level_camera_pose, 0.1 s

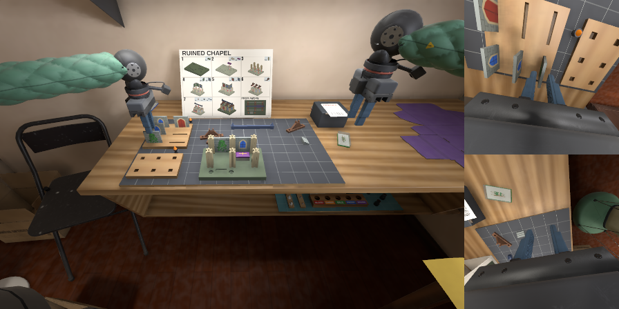R 360 280 495, 1 100 0, 1 0 -100, 34. L -295 374 588, 0 100 0, 1 0 -100, 22. Camera 463, 0 65 76, 100 0 0
R590570374501600500501500400034 L426593397500600500501500400022

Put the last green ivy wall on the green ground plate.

L426598397500600500500500400022
